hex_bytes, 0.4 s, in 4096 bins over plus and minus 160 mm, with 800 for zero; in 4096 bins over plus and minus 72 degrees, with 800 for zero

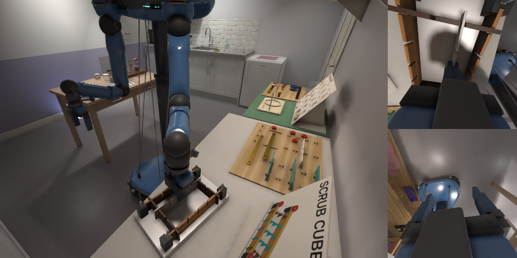R -615 520 861, 0 100 0, -90 0 44, 94. L -44 530 412, 0 100 -1, -69 1 73, 3. Base. Camera 1400, 1 53 85, 100 -1 0

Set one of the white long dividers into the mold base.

8008008008008008000008047FE812800800800CE0800800800
